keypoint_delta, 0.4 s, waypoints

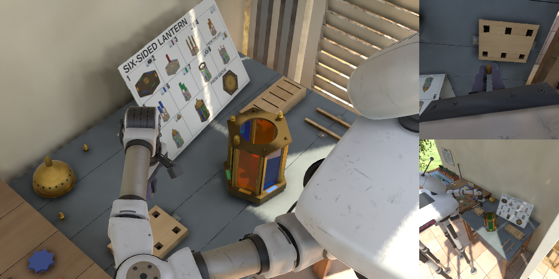R -130 997 791, -1 100 1, -40 0 -92, 12. Base. Camera 1123, 1 72 69, 100 -1 0

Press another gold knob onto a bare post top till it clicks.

R635435537496500489506500511
